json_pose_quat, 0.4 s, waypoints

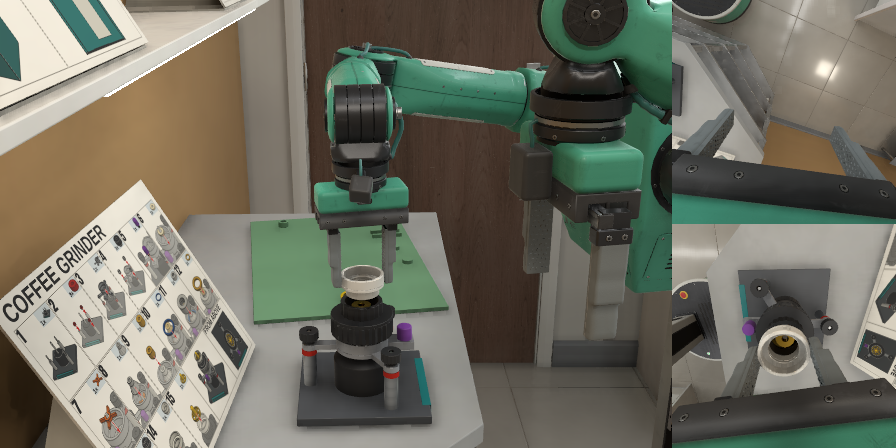R 526 169 1053, 0 0 -100, 100 2 0, 55. L 430 559 1201, 0 0 -100, 0 100 0, 110. Camera 674 1087 1457, -12 -93 -34, -99 13 -3
{"right": {"position": [0.526, 0.169, 1.053], "rotation": [0.000, 0.699, 0.715, 0.000], "gripper": 0.055}, "left": {"position": [0.430, 0.559, 1.201], "rotation": [0.001, 0.000, 1.000, 0.002], "gripper": 0.110}}

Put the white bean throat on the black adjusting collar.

{"right": {"position": [0.527, 0.167, 1.053], "gripper": 0.048}}
